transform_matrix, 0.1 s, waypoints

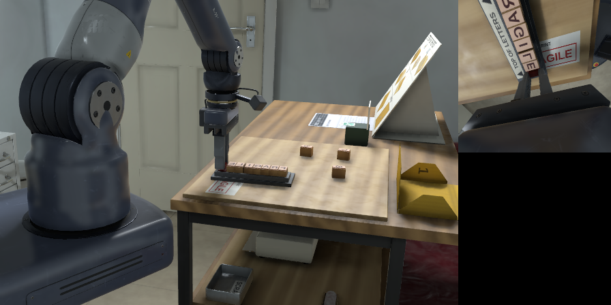R 464 114 44, 1 0 -100, -86 -51 0, 19. Base. Camera -337 -685 405, 69 67 -29, 70 -71 2
matrix: 0.514 -0.858 0.006 0.464 -0.858 -0.514 -0.001 0.114 0.003 -0.005 -1.000 0.044; gripper: 0.019
base: 0.000 0.000 0.000

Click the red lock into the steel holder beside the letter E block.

matrix: 0.523 -0.853 -0.001 0.463 -0.853 -0.523 0.003 0.114 -0.003 -0.001 -1.000 0.028; gripper: 0.000
